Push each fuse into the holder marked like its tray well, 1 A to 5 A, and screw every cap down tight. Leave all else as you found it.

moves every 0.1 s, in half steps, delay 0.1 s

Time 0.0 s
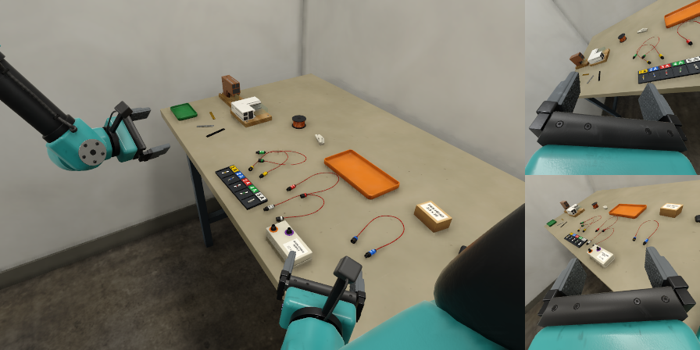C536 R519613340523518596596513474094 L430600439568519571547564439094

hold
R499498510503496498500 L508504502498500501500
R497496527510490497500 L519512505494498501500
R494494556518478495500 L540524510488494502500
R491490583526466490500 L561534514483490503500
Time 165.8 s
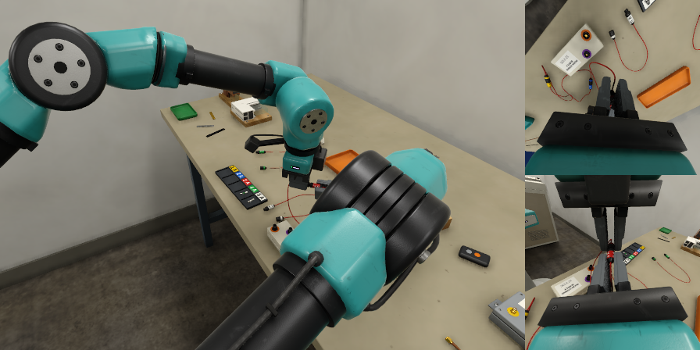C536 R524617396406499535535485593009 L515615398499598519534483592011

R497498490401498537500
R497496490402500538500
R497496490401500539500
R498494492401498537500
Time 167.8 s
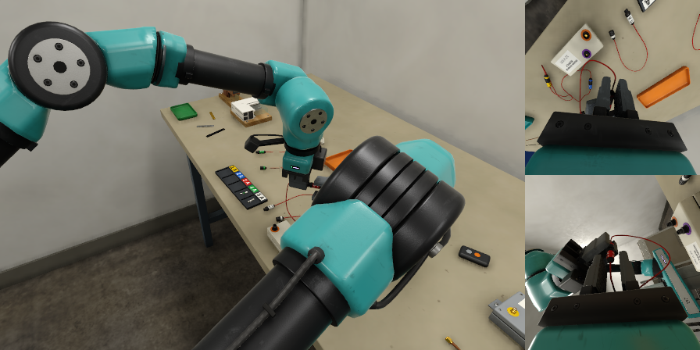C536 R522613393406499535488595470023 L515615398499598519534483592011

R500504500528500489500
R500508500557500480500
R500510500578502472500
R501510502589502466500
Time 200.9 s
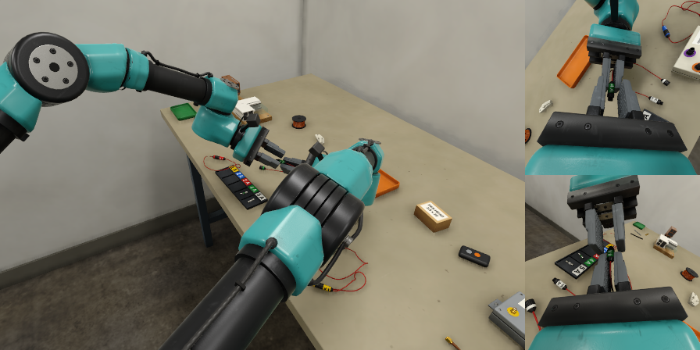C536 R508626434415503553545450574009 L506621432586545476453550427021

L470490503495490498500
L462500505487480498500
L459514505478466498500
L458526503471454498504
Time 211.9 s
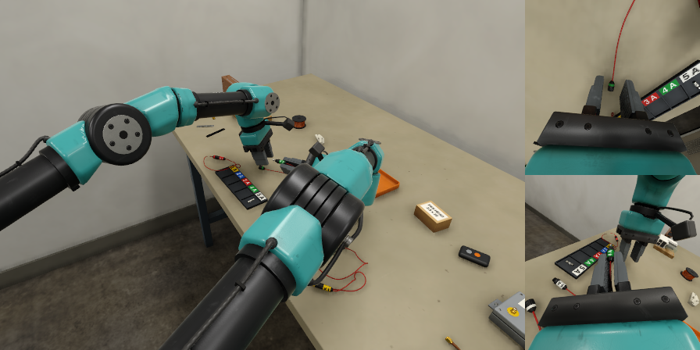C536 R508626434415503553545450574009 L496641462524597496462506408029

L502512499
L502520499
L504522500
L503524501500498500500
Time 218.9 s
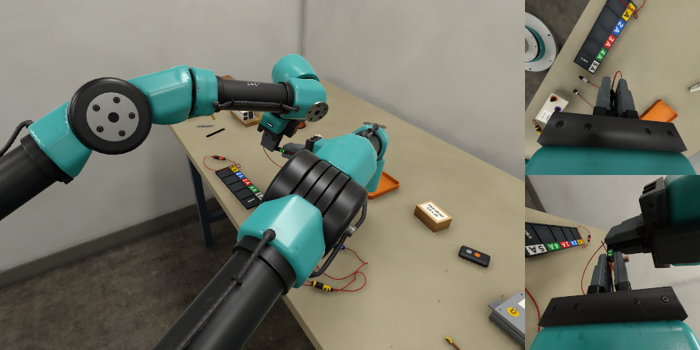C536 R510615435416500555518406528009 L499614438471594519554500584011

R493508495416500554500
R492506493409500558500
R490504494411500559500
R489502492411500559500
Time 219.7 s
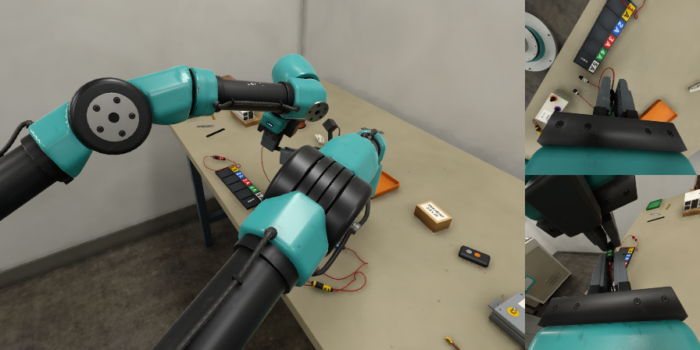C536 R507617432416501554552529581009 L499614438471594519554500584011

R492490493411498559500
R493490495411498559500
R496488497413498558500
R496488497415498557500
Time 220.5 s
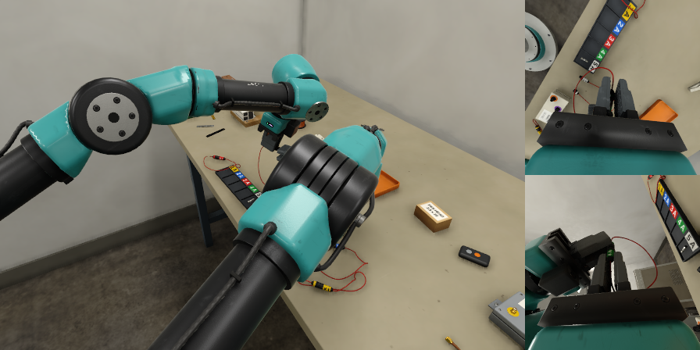C536 R506614430416500554490598484009 L500614438471594519554500584011

hold
hold
hold
hold
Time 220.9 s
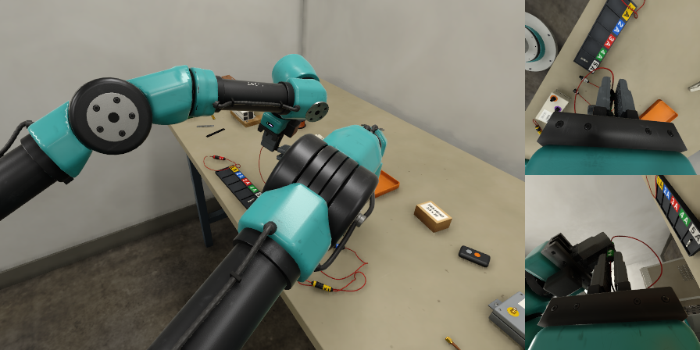C536 R506614430416500554488598482009 L500614438471594519554500584011

R498500501500498500514
hold
hold
hold
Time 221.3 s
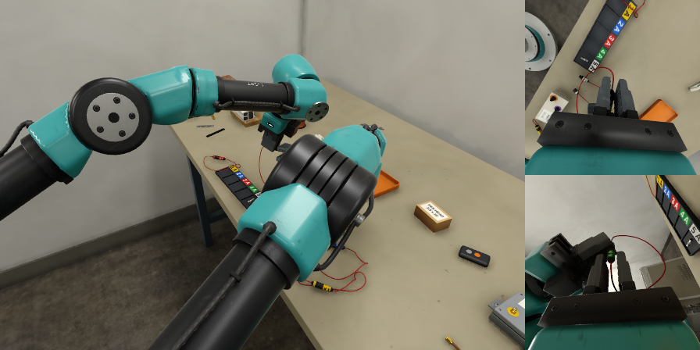C536 R506613430415500553488598481023 L500614438471594519554500584011

R500502500507500496500
R500504500532500480500
R502508499557502463500
R503510501576502451500
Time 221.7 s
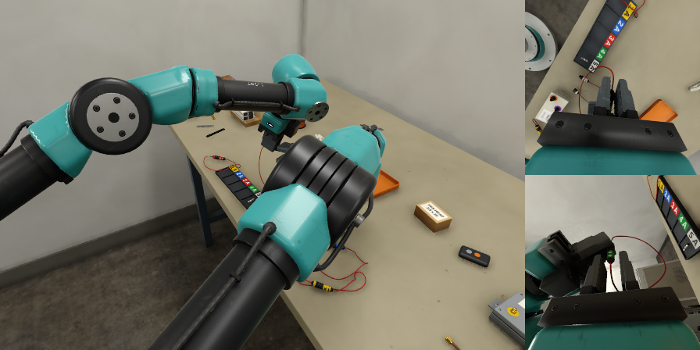C536 R506614430415500553494600492023 L500614438471594519554500584011

R501510502584500446500
R502510503587500442500
R504510507589500441500
R505508509590500443500
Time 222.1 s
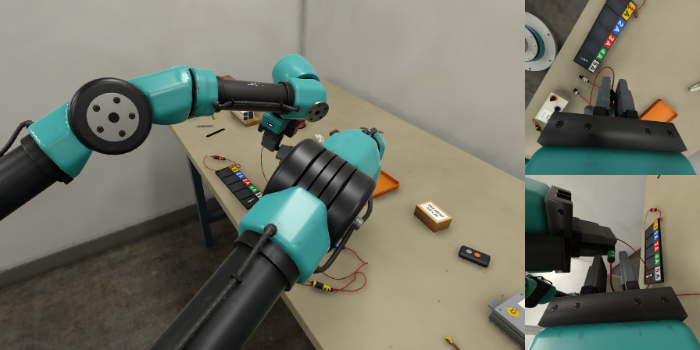C536 R507616431416501554537574557023 L500614438471594519554500584011

R505506509588500444500
R507504508588500444500
R508500510587502442500
R506498510589502441500
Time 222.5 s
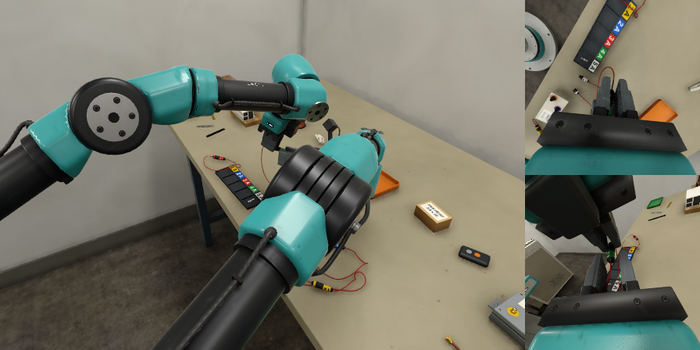C536 R508618433416501554554503584023 L500614438471594519554500584011

R505494509591500442500
R505494509590500443500
R505494509589500441500
R504492507589500441500
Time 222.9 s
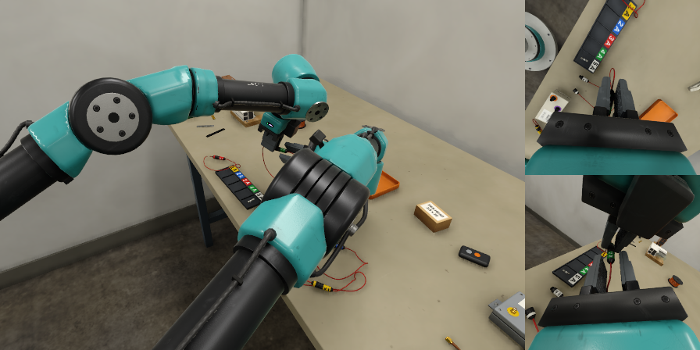C536 R509616435416501555539430560023 L500614438471594519554500584011

R502490503590500443500
R501488502590500443500
R500488500589502441500
R499488498586502445500
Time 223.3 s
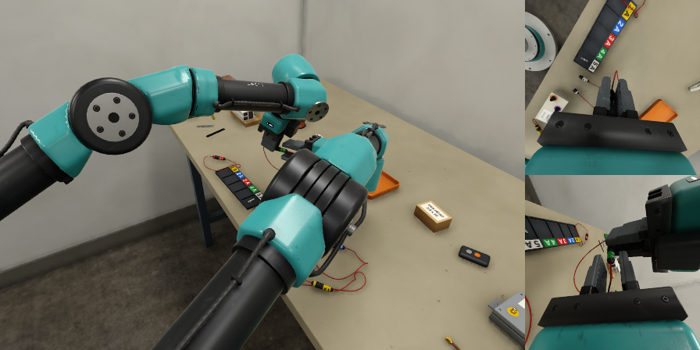C536 R509614435416500555504400506023 L500614438471594519554500584011

R498490497584500446500
R498492497582500445500
R497490495583500444500
R495492491584500446500
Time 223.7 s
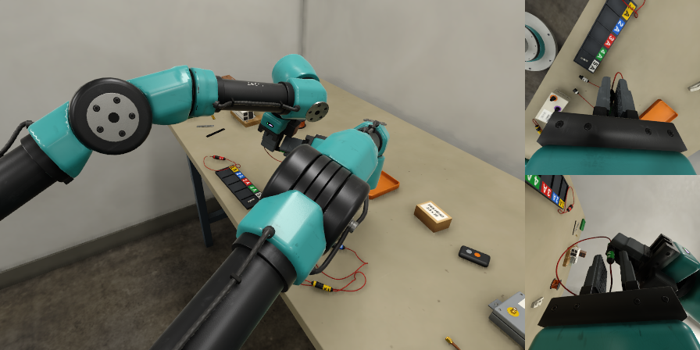C536 R509612435416500555465424446023 L500614438471594519554500584011

R494494490586500445500
R495498491584500446500
R495500491584500446500
R495502491583502444500
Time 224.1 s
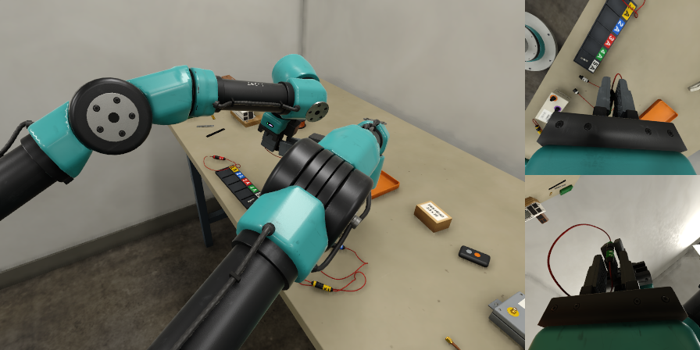C536 R508611433416499554446491416023 L500614438471594519554500584011

R495502491583502444500
R493504492579500449500
R494506494559500462500
R498504497538500474477
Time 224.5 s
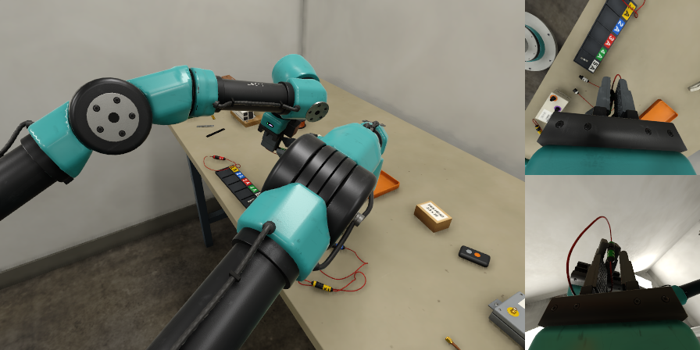C536 R507612431416499554457561433023 L500614438471594519554500584011

R499502498516500489500
R500500500
R500500500500500500500
hold
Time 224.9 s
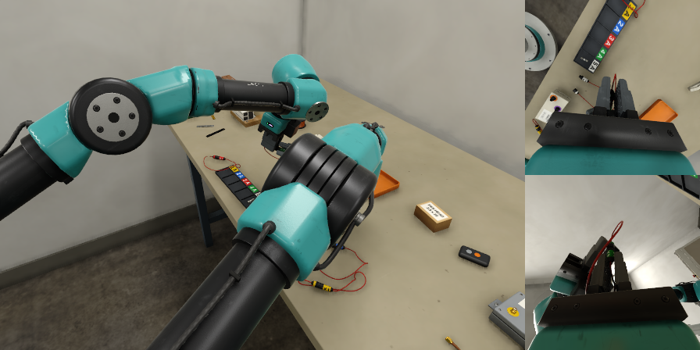C536 R506612431416499554464576445009 L500614438471594519554500584011

hold
R501500502492500507500
R502498503467500523500
R503496505443500537500
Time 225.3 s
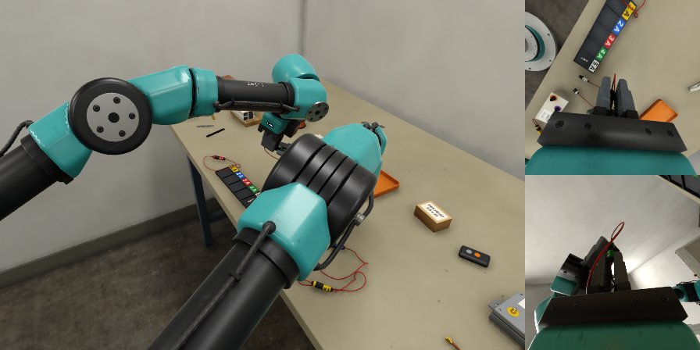C536 R507612431416499554461571441009 L500614438471594519554500584011

R504494507426500548500
R505496509417500553500
R508498510414500555500
R508500510415500557500
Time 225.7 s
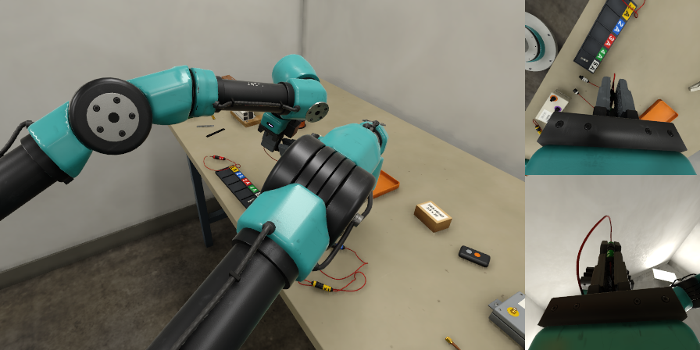C536 R507611432416499554447521418009 L500614438471594519554500584011

R505502509417500556500
R505504509416500554500
R504506507416498554500
R504510507415500557500
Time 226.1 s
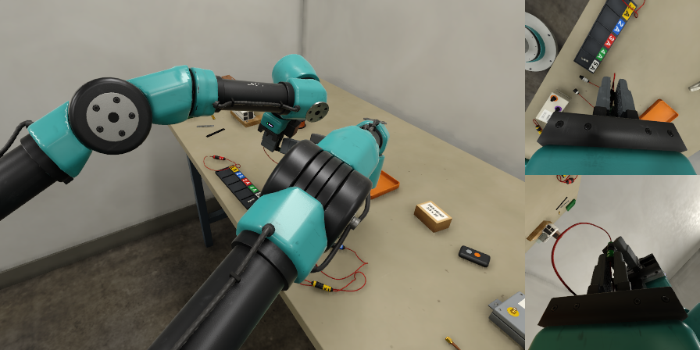C536 R509611434416499555454446429009 L500614438471594519555500584011

R503510505415500557500
R502510503416498554500
R501510502416498554500
R499512498414500555500
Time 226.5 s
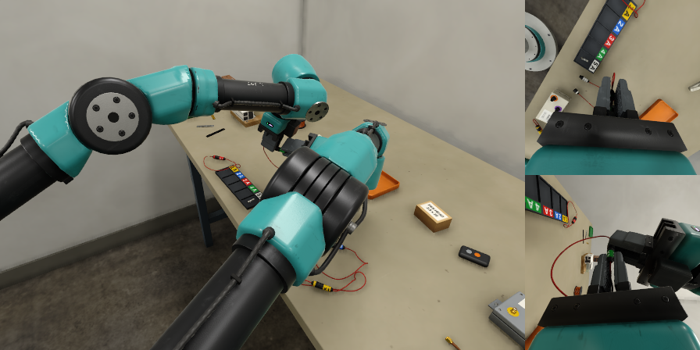C536 R510613436416500555488403481009 L500614438471594519555500584011

R498512497410500557500
R497510495411500559500
R496510493411500559500
R495508491410498557500
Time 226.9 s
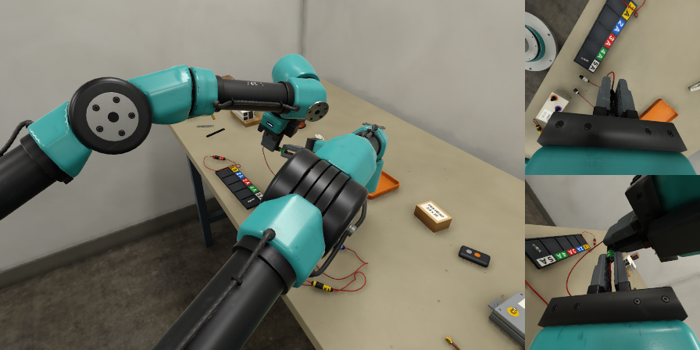C536 R509616435417500555529416545009 L500614438471594519555500584011

R495506491412498556500
R492502490411500559500
R492500490411500559500
R494498490411498559500
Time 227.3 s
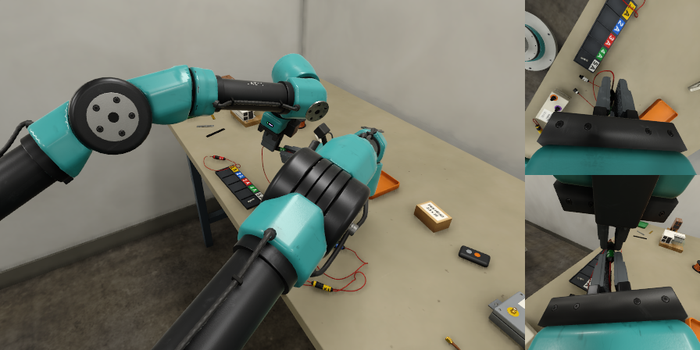C536 R508618433416501555553480582009 L500614438471594519554500584011

R494496490413498558500
R495494491412500556500
R496492493410500557500
R496490493411500559500
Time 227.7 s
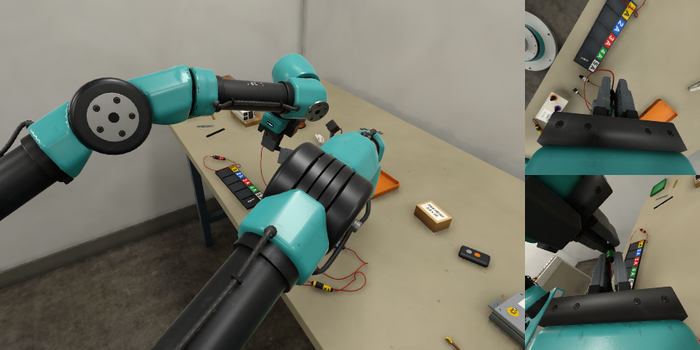C536 R507617431416501554545557569009 L500614438471594519554500584011

R497490495411500559500
R498488497415500557500
R499490498422500553500
R500492500442500539500
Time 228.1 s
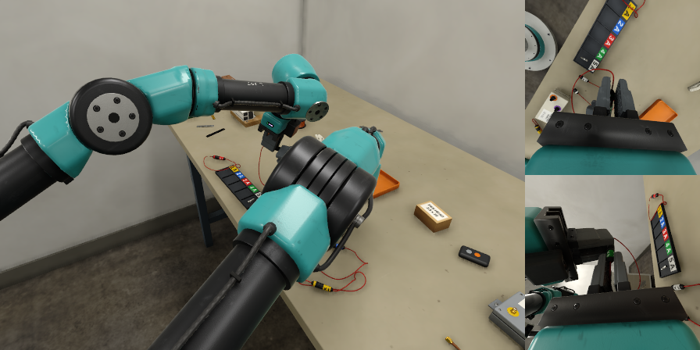C536 R506615430416500554509599513009 L500614438471594519554500584011

R501494502464500525500
R501496502482500512500
hold
R500500500
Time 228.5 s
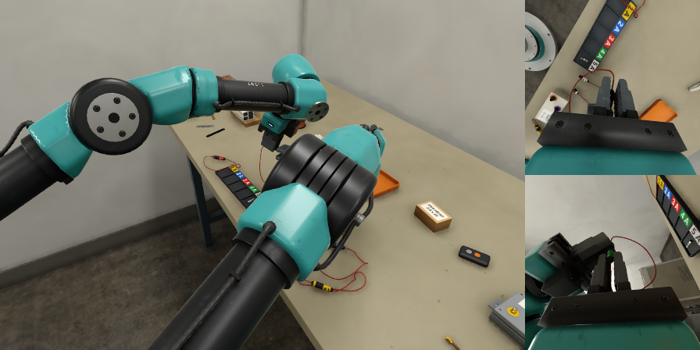C536 R506613430416500554488598482009 L500614438471594519554500584011

hold
hold
R500500500500500500514
hold
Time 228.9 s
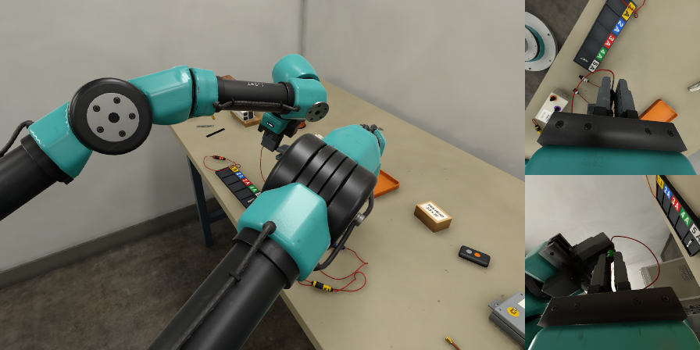C536 R506613430416500554488598482009 L500614438471594519554500584011

hold
hold
R500502500509500495500
R500504500534500479500
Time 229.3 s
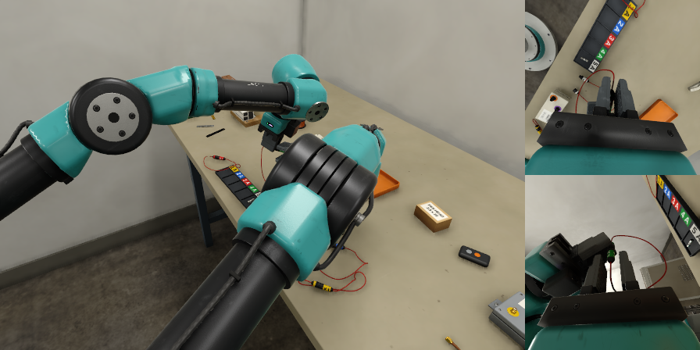C536 R506614430416500554489598484023 L500614438471594519554500584011

R500508500559500462500
R501510502576500451500
R502512503583500444500
R505510504587500442500
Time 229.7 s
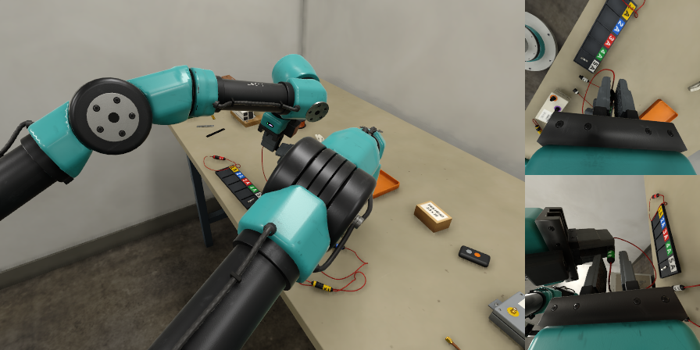C536 R506615430415500553518594529023 L500614438471594519554500584011

R505508504590500443500
R504508507590500443500
R505506509588502444500
R506504510587502442500
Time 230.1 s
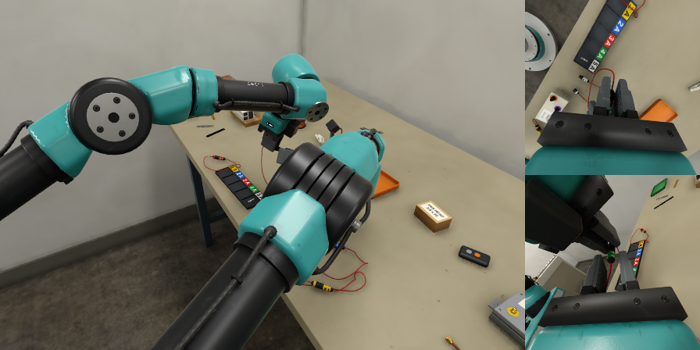C536 R507617432416500554551531580023 L500614438471594519554500584011

R508500510590500440500
R506498510590500443500
R506496510588500444500
R505494509587500442500
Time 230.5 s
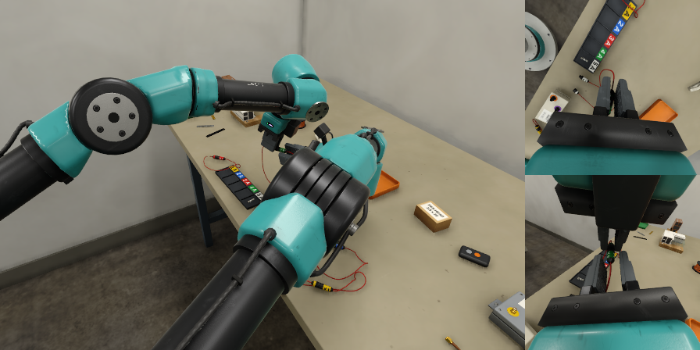C536 R509617434416501554548453574023 L500614438471594519554500584011

R504492507589500441500
R503490505590502443500
R502490503590502443500
R503490501589500441500
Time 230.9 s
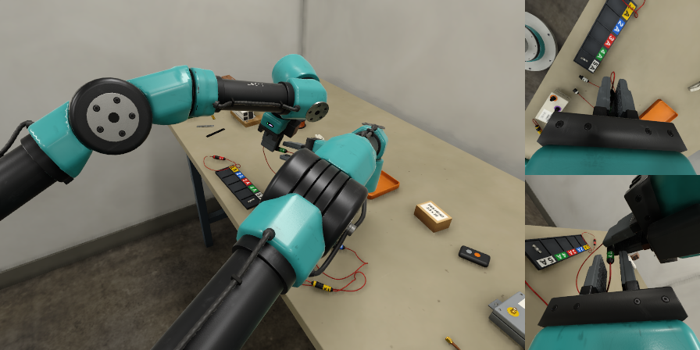C536 R509615435417500555514403522023 L500614438471594519554500584011

R500488500587500442500
R499488498586500445500
R498490497584500446500
R497492495584500446500
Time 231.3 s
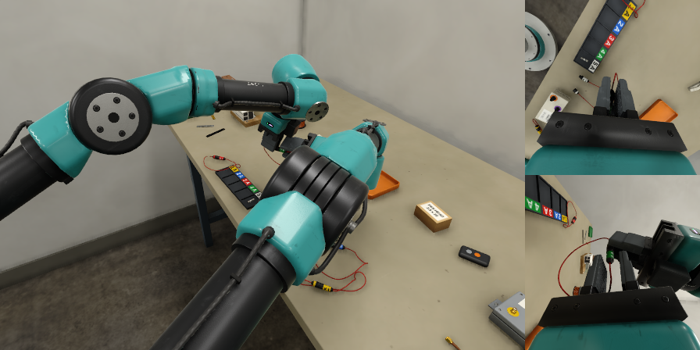C536 R509613435416499555477409465023 L500614438471594519554500584011

R497492495583500444500
R496492493583502444500
R493494492586502445500
R492498490584500446500
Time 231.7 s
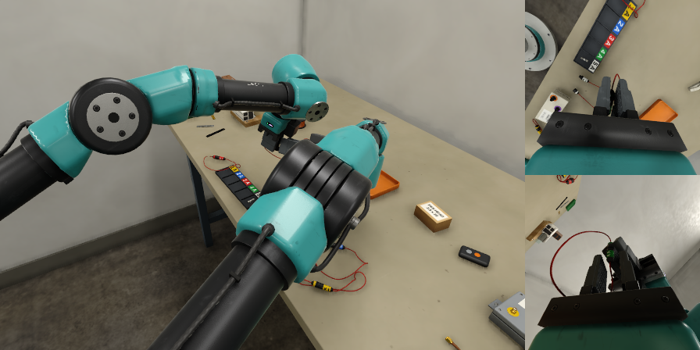C536 R508611434416499555447474419023 L500614438471594519554500584011

R494500490583500444500
R495500491585500443500
R495504491584500446500
R495506491577500450500
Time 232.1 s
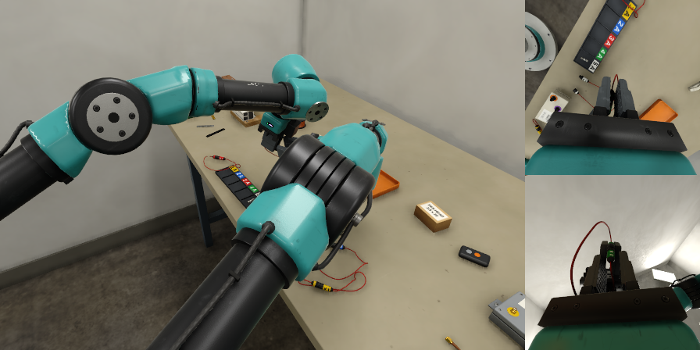C536 R507611432416499554452548426023 L500614438471594519554500584011

R497504495557500463500
R498502497535500476477
R499502498516500489500
R500500500
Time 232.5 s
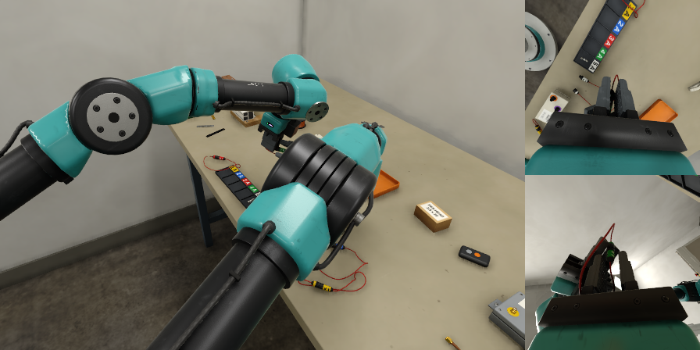C536 R506612431416499554465576445017 L500614438471594519554500584011

hold
hold
hold
R501500502488500507500
R502496503463500523500
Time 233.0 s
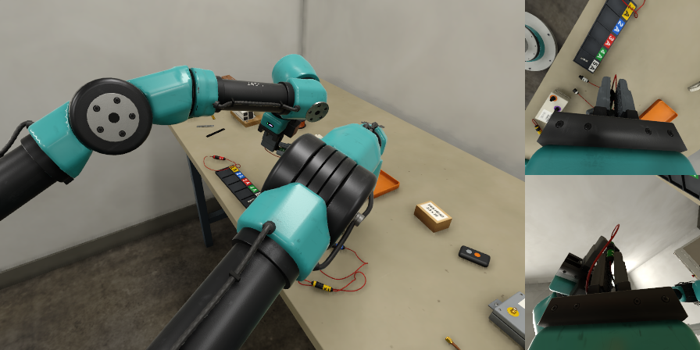C536 R506612431415499553464575445009 L500614438471594519554500584011

R504496507440500540500
R505496509424500549500
R505498509417500553500
R505498509416500554500
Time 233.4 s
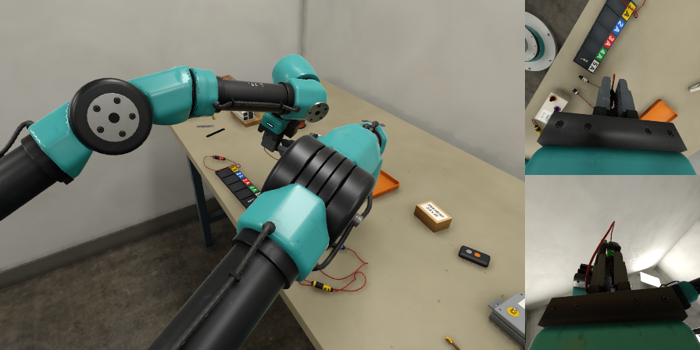C536 R507611432416499554448528419009 L500614438471594519554500584011

R506500510414500555500
R505502509414500555500
R505506509417500556500
R504508507417498556500
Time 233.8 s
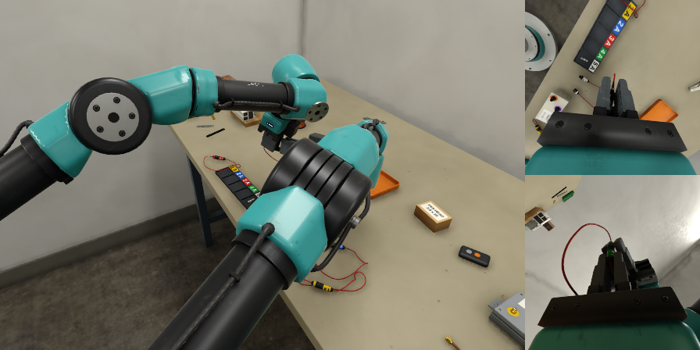C536 R508611434417499555449462423009 L500614438471594519554500584011

R503510505414498555500
R503510505414498555500
R499510503416498554500
R498512501414500555500
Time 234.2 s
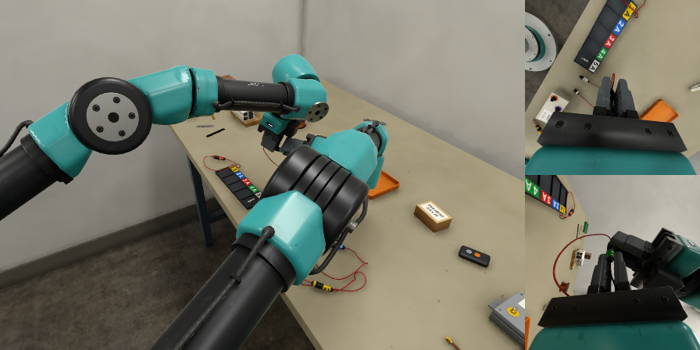C536 R509613436416500555484405475009 L500614438471594519554500584011

R497510499415500557500
R496512497411498559500
R495510496410498557500
R494510494412498556500
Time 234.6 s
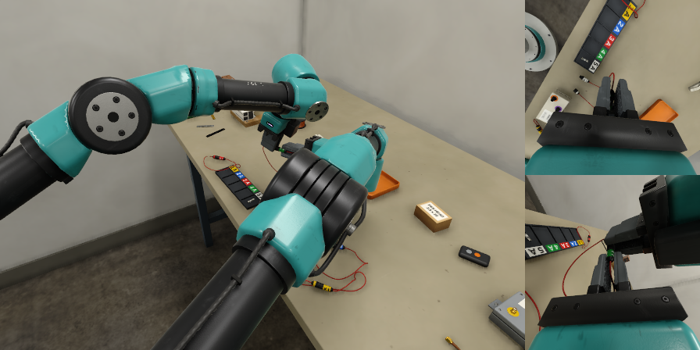C536 R509616435416500555525412539009 L500614438471594519555500584011

R493506492413500558500
R492506490413500558500
R492502490411498559500
R492500490411498559500
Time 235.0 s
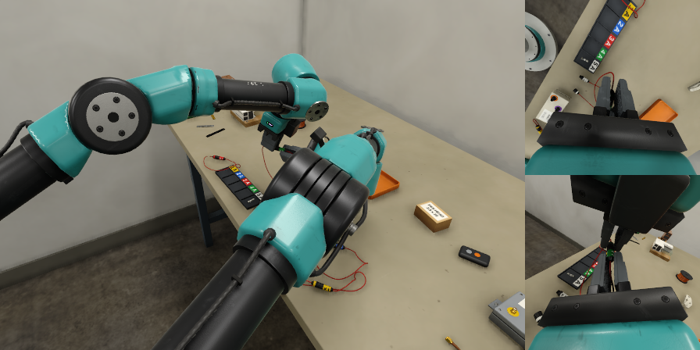C536 R508617434416501555551463578009 L500614438471594519555500584011

R492498490411498559500
R492496490411500559500
R495494491410500557500
R496490493413498558500
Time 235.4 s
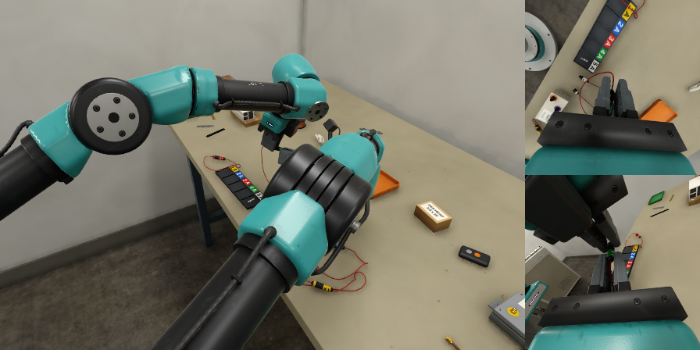C536 R507617432416501554549542576009 L500614438471594519554500584011

R494490494411500559500
R495490496411500559500
R499488498415500557500
R500490500424500549500
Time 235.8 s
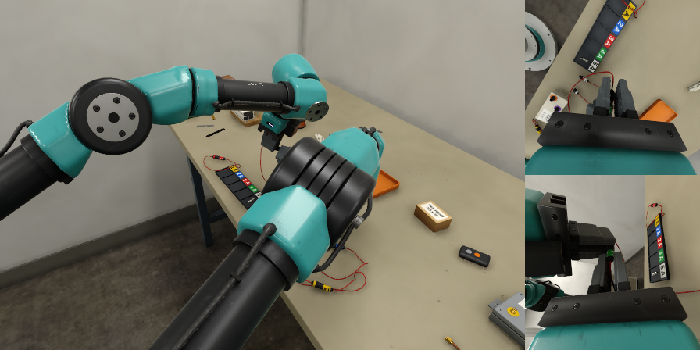C536 R506615430415500553518594528009 L500614438471594519554499584011

R500490500444500538500
R501494502464500525500
R501498502484500511500
hold
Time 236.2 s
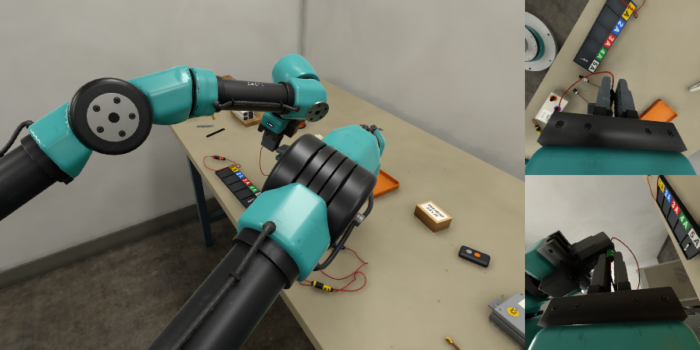C536 R506614430415500553489598483009 L500614438471594519554499584011

R500500500500500500500
hold
hold
hold
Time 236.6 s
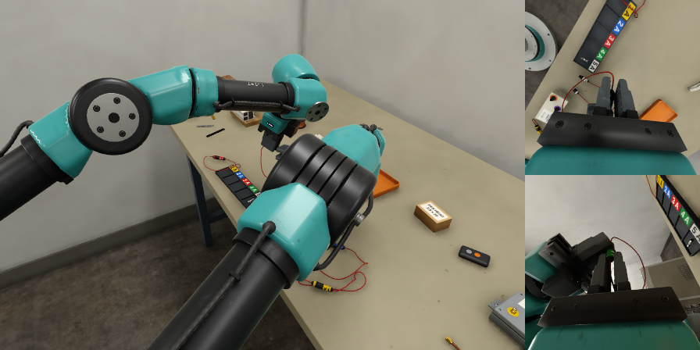C536 R506613430415500553488598481009 L500614438471594519554500584011

R499500503500500500514
hold
R500500500
hold
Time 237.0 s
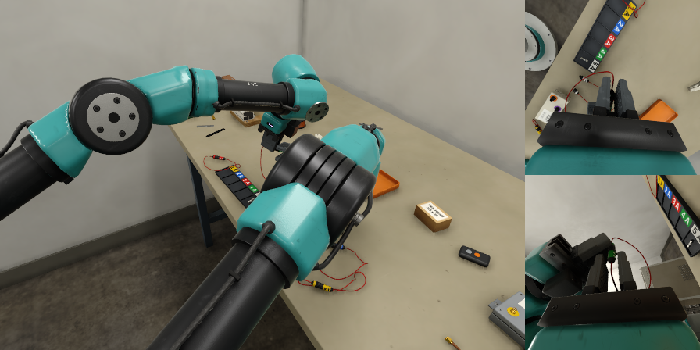C536 R506613430415500553488598481023 L500614438471594519554500584011

R500502500512500493500
R500506500537500477500
R500508500561500461500
R501510502577500450500
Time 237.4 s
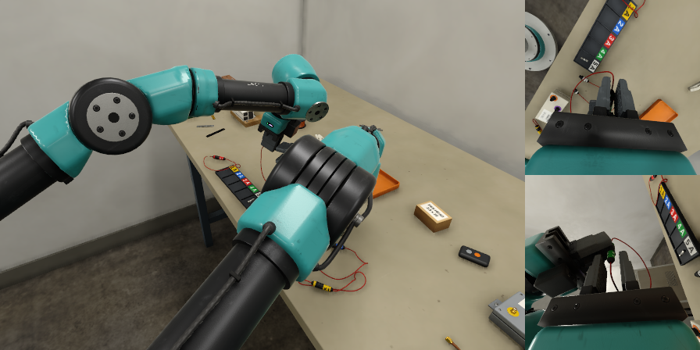C536 R506614430415500553504600507023 L500614438471594519554500584011

R502512503585502443500
R503510505589502441500
R503508505588500444500
R504508507590500443500
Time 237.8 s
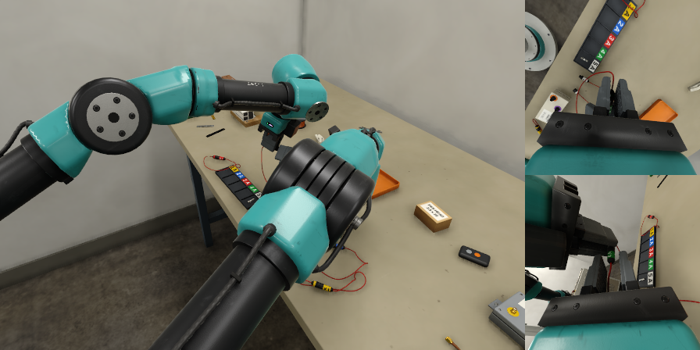C536 R506616431416501554538572559023 L500614438471594519554500584011

R507506508589500441500
R508502510589500441500
R506500510590500443500
R506498510590500443500
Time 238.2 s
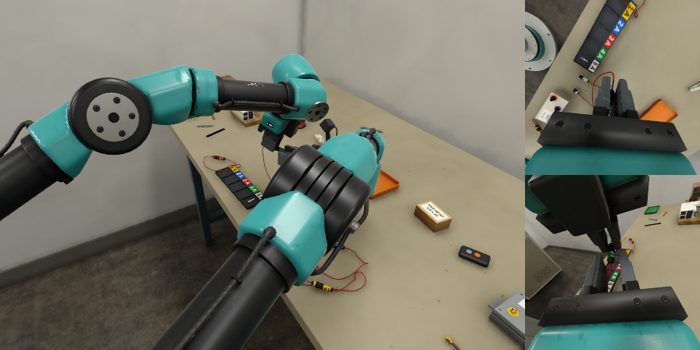C536 R507617433416501554554498584023 L500614438471594519554500584011

R506496510588502444500
R505494509589502441500
R506492506589500441500
R505490504587500442500
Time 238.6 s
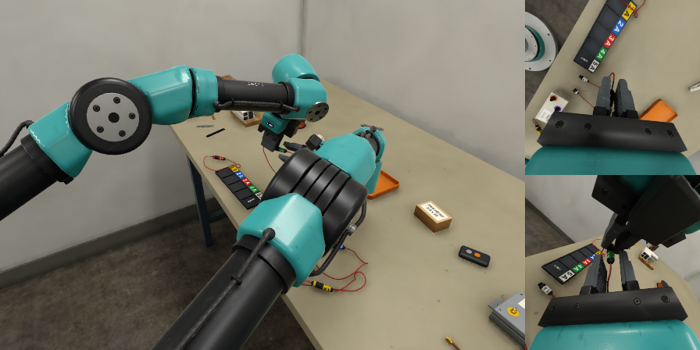C536 R509616435416501555537427557023 L500614438471594519554500584011

R502490503590500443500
R501488502590500443500
R500490500586500445500
R499488498583500444500
